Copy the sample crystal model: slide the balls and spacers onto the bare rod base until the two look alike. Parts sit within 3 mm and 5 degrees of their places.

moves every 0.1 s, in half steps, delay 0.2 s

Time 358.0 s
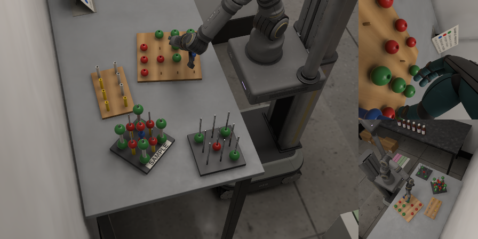C557 R502847563529582550414500550047t513509605i518569606m503569605e564748541

R475526553500514500500
R486516529
hold
hold
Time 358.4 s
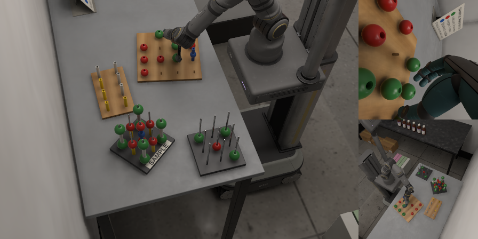C557 R498851572533582547418501557047t513509605i518569606m503569605e557752539

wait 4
R500500500
hold
hold
R500512500
R500528500
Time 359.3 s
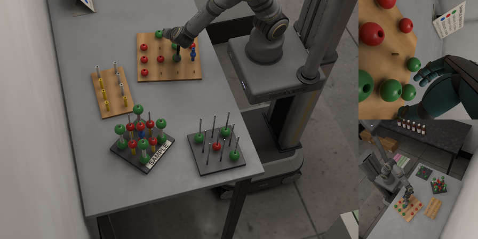C557 R498852572533582547418500557047t513509605i518569606m503569605e556752539

R500542500
R500548500t500501500
R501542502t500506500i500497500m500498500
R501532502t500503500i500498500
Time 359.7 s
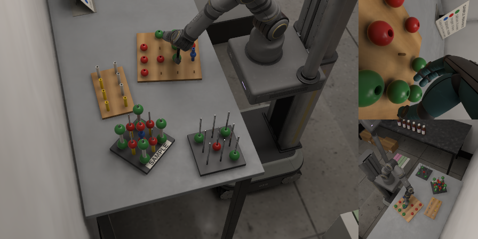C557 R498859572533582547418500557047t513510605i518569606m503569605e552755537

R501520502t500505500i500495500m500495500
Rt500504500i500494500m500495500
R500504500m500495500
Rt500504500i500493500m500495500
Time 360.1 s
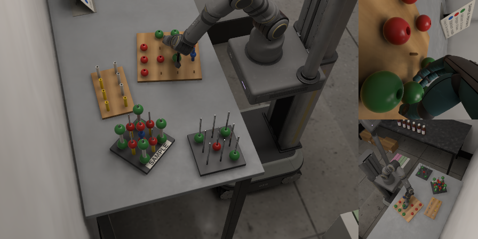C557 R499862572533582547418500557038t513514605i518564606m503565605e550757535

Rt500499500i500498500m500495500
Rm500495500
Rt500504500i500495499m500499500
R500498500t500510498i499492498m500499499
R500486500t501515497i499489497m500496498
